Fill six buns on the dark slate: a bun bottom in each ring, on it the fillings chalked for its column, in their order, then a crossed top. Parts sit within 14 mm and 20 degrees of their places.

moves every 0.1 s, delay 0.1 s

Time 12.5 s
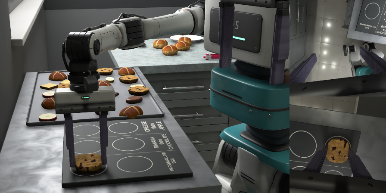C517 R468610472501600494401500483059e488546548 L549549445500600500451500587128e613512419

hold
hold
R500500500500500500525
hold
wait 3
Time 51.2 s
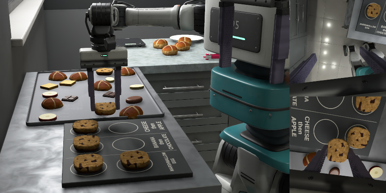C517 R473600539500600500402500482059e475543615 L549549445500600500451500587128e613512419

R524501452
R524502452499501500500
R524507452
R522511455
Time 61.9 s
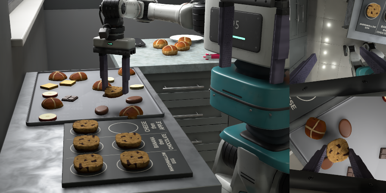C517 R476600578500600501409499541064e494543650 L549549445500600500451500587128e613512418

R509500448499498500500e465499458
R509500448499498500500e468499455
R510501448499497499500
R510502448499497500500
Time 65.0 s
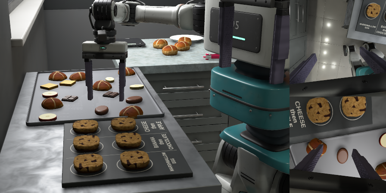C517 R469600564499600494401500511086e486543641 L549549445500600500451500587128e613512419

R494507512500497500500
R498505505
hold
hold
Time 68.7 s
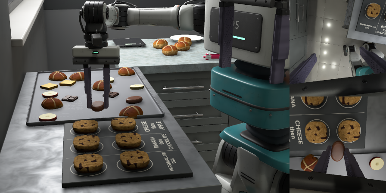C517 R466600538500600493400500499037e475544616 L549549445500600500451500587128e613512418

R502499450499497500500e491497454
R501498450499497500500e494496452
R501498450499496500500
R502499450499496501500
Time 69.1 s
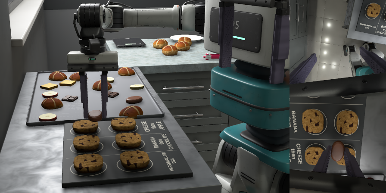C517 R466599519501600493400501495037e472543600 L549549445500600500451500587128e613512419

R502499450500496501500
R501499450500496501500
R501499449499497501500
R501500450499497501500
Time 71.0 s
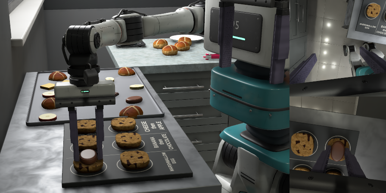C517 R468606472501600493401500483052e488544548 L549549445500600500451500587128e613512419

R500499500
R500492501
R500485505500501500500e495489506 Le499500500
R503482520501505500500
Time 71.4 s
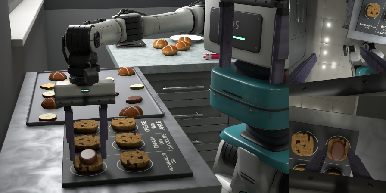C517 R468604472501600493401500483058e487541550 L549549445500600500451500587128e613512418

R506483535502509500500
R508489547502512500500
R509494553503514500500
R510498555503515499500
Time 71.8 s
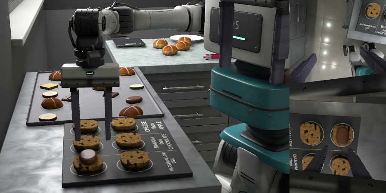C517 R471598488499600495400499498058e477540568 L549549445500600500451500587128e613512418

R510500555503515499500e486502549
R510502555504515499500e490501548
R510502555504515499500e493502546
R510502555503515498500e496503546
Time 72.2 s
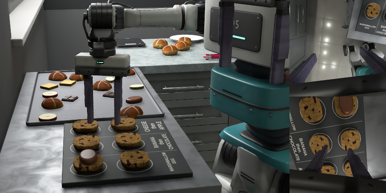C517 R475597511499600499402499520058e472541589 L549549445500600500451500587128e613512418

R510502555503514498500e499502547
R510502555504514498500e502502547
R510501555504515498500e506501547
R510501555503515498500e510500549
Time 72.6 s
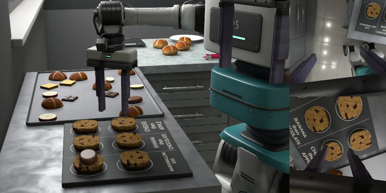C517 R479598532500600502407500538058e473542605 L549549445500600500451500587128e613512418

R510501555503515498500
R509501555503515498500
R509501554503515498500
R510502554503514498500
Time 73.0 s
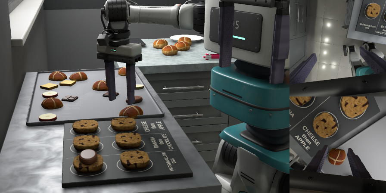C517 R483598556503600505418500557058e479542627 L549549445500600500451500587128e613512418

R510502554503514497500
R509502554502514497500
R509503553502514498500
R509505548502513498500
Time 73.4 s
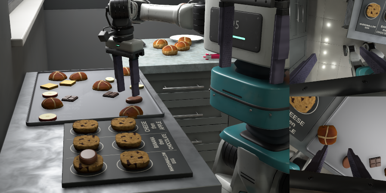C517 R487599579508599506432500574058e493542648 L549549445500600500451500587128e613512418

R508506540502511498500
R505507527502507498500
R502507515502504499500
R500505505
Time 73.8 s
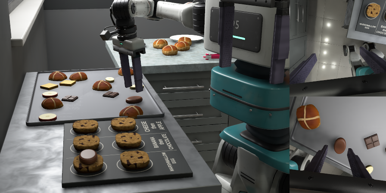C517 R491602596511599507445501583058e509541662 L549549445500600500451500587128e613512418

R500502501
hold
hold
R499506500500499500500
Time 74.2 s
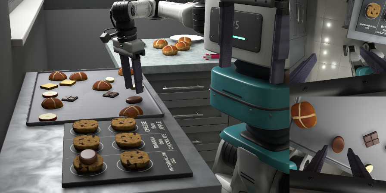C517 R491603598512599508446500584058e510541662 L549549445500600500451500587128e613512418

R499513500500498500500
R499518500
R500520500
R500516500
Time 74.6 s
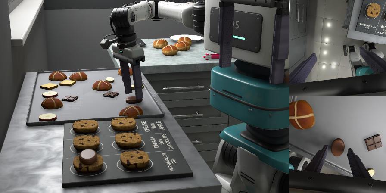C517 R490610598512599508445500583058e510541662 L549549445500600500451500587128e613512418

R499509500
hold
R500501499
hold
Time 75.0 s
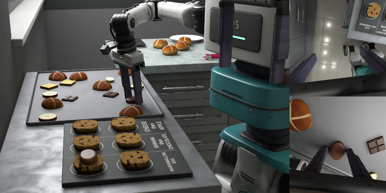C517 R490613598512599508445500583058e510541662 L549549445500600500451500587128e613512418

R500500500
R500499500500500500479
hold
R500500500
hold
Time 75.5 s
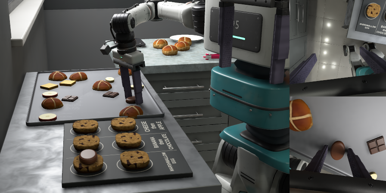C517 R490612598512599508445500583058e510541662 L549549445500600500451500587128e613512418

hold
hold
R500499500
R500492499
R499484496500499500500
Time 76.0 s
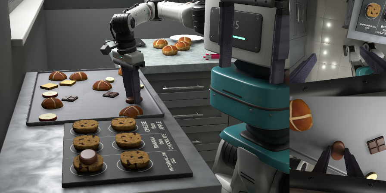C517 R490612598512599508445500583037e510541662 L549549445500600500451500587128e613512418

R498478484500495500500
R497476473500492500500
R497482472500493500500
R498491478500495500500
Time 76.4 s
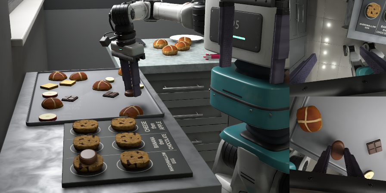C517 R489603590511599509438500579037e500542655 L549549445500600500451500587128e613512418

R499496488500497500500
hold
hold
hold
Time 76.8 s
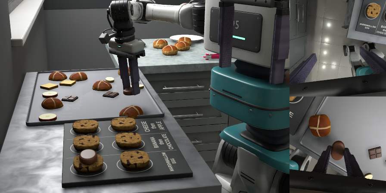C517 R489601585510599509436499577037e497543652 L549549445500600500451500587128e613512418

hold
R499499488500496500500e490497490 Le500501500
R498497473500492500500
R496496458500489500500
R496497449500486500500
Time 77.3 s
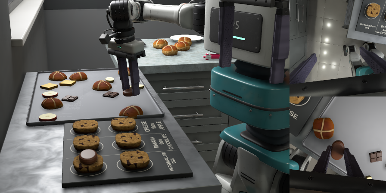C517 R488600580510599510431500573037e492542647 L549549445500600500451500587128e613512418

R497498445499485500500
R498498444499485500500
R499499444499485500500
R501499444499484500500e483496440
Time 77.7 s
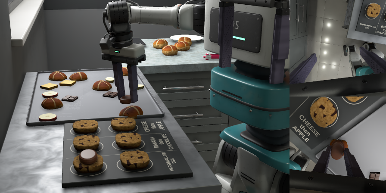C517 R487599557508599512417500556037e477543623 L549549445500600500451500587128e613512418

R502499444499484500500e490487443
R501499444499485501500e495485443
R502499444499485501500
R503499444499485500500
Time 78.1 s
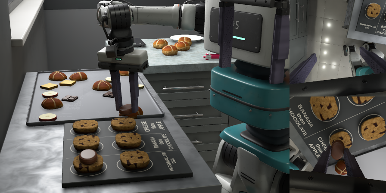C517 R488599529505599514406500533037e472538591 L549549445500600500451500587128e613512418

R504498444499485500500
R505498444499484500500
R506499444499484501500
R507501444499485501500e522495449
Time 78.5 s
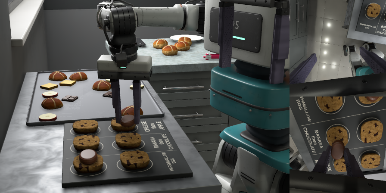C517 R489598508502599515401501513037e476538572 L549549445500600500451500587128e613512418

R508503444499485501500
R508506447499485501500
R506511458499488500500
R503515472498492500500
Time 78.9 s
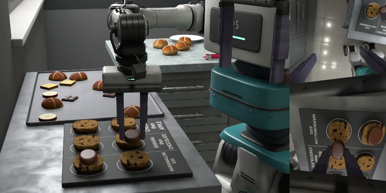C517 R493600484499599515400500490037e487537549 L549549445500600500451500587128e613512418

R501515486
R499511496
R499506500
hold
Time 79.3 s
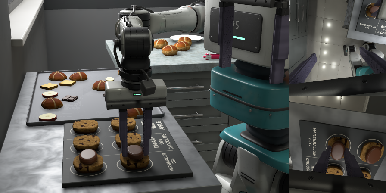C517 R494606477498599514401500483037e493540543 L549549445500600500451500587128e613512418

R499500500500500500500
hold
hold
R500500500500500500517
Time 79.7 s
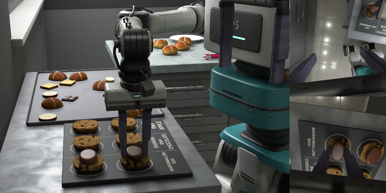C517 R494606477498599514401500483037e493540543 L549549445500600500451500587128e613512418

hold
hold
hold
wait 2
R500498500
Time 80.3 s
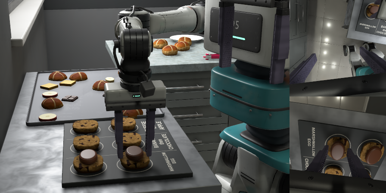C517 R494606477498599514401500483054e493540543 L549549445500600500451500587128e613512418

R500492502
R498485505500501500500
R493482519499505500500
R488484534499509500500e474489534
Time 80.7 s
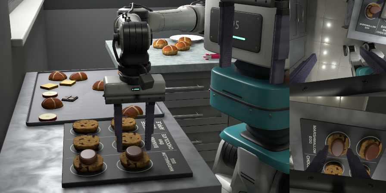C517 R494601479498599513401500484054e492539544 L549549445500600500451500587128e613512418

R484489545499512500500
R483494551499514499500
R484498553499515499500
R485501554500515499500
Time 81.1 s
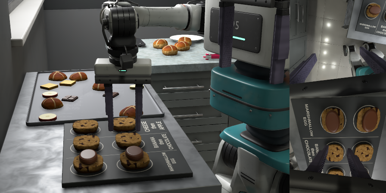C517 R487597498500599511400500503054e480536562 L549549445500600500451500587128e613512418

R487501554500514500500
R489501554500514500500e489502558
R490502555499515500500e494499558
R491502555499515500500
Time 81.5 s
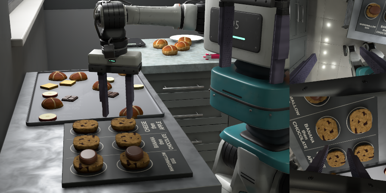C517 R481597521502600509403499524054e473538586 L549549445500600500451500587128e613512418

R493501555500515500500
R494501555500515499500
R495501555500515500500
R497501555500515500500
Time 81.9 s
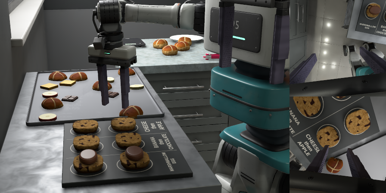C517 R478598545503600506411500546054e474539612 L549549445500600500451500587128e613512418

R499501555500514500500
R500501555499514500500
R501501555499515501500
R503501555500515501500
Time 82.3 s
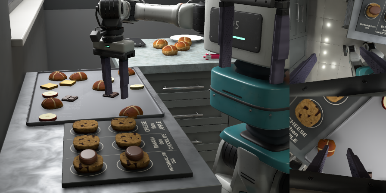C517 R478598569504600503423501564054e484541638 L549549445500600500451500587128e613512418

R505501555500515500500
R506501555500514500500
R507501555500514501500
R509501554500515501500
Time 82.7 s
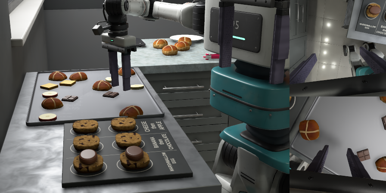C517 R480599593503600501439501579054e505541659 L549549445500600500451500587128e613512418

R511501554500515501500e558503527
R512502554500514501500e559505521
R513502553500514501500e560505513
R514503552500514501500e558504508
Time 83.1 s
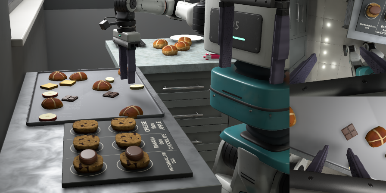C517 R486600619501600500460501592054e538542672 L549549445500600500451500587128e613512418

R513505548501513501500e552503504
R512507540501511500500e542502501
R508507526501507500500e525501499
R504507514501503500500
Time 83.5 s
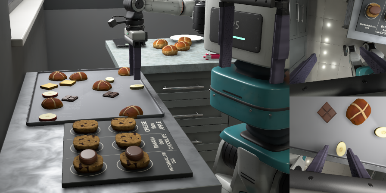C517 R491602635500600499475501597054e554544673 L549549445500600500451500587128e613512418

R502504506
hold
R500500500
hold
R500501500500501500497
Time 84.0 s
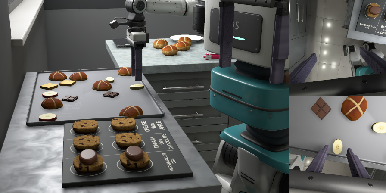C517 R491603638500600500476500597054e558544673 L549549445500600500451500587128e613512418

R500506500500502500500
R500512500500503500500
R500518500
R500520500500501500500
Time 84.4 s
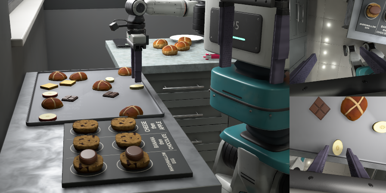C517 R491606638500600500479500598051e558543673 L549549445500600500451500587128e613512418

R500515500
R500509500e502504500
hold
R500501500
